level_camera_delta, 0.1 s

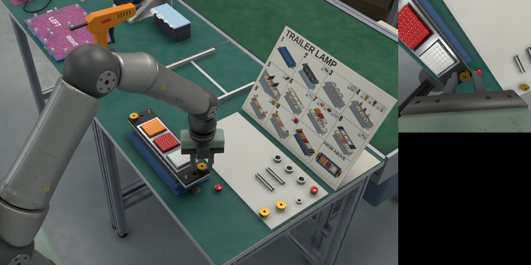R 15 1011 891, 0 100 0, 100 0 6, 33. Base. Camera 1089, 1 70 71, 100 -1 0

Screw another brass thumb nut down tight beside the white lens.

R500500500500450500500 B500500500
